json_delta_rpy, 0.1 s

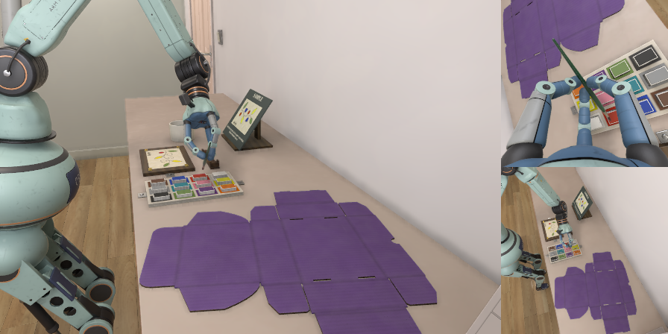R 408 -210 106, 0 -67 -75, -48 65 -59, 10, tips 0 -13 146, 10 6 145, -12 7 146. Base. Camera 237 -1127 418, 28 89 -35, 96 -30 0

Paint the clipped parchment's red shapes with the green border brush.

{"arm": {"position": {"x": -0.4, "y": -0.7, "z": -3.4}, "grip": 0.00}}
